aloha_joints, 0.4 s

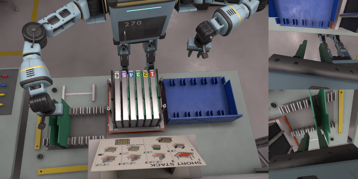R joints 118 57 -119 68 105 -82 13, 513 -504 1065, 0 1 -100, -10 -99 -1, 26. L joints 129 62 -112 136 103 -84 55, 299 252 1100, 0 0 -100, -27 -96 -1, 39. Torso joints 513. Base. Camera 845 -177 2119, -36 7 -93, 16 99 1
[2.247, 1.074, -1.959, 2.377, 1.795, -1.458, 0.967, 0.35, 2.056, 0.986, -2.085, 1.180, 1.838, -1.433, 0.231, 0.24, 0.513, 0.000, 0.000, 0.000]

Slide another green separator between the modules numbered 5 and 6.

[2.253, 1.076, -1.955, 2.381, 1.798, -1.461, 0.970, 0.35, 2.063, 0.975, -2.133, 1.139, 1.863, -1.402, 0.189, 0.24, 0.512, 0.000, 0.000, 0.000]
